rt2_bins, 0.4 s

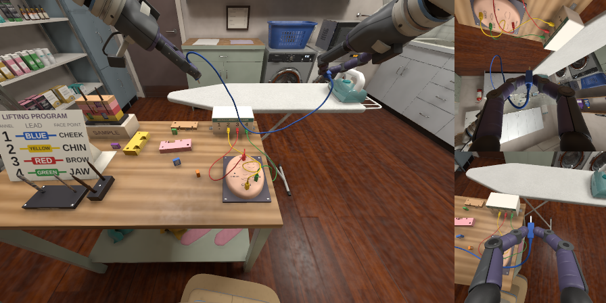R 523 -159 353, 73 19 -66, 24 -97 0, 6, tips 0 -11 146, 0 12 146. L 478 142 352, 47 -54 -69, 82 56 12, 5, tips 0 9 145, 0 -12 146. Base. Camera 113 13 459, 72 10 -69, 14 -99 0

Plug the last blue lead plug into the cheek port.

0 123 124 88 128 128 128 255 128 128 128 128 128 128 128 102 97 165 148 71 255 128 128 128 128 128 128 128 128 128
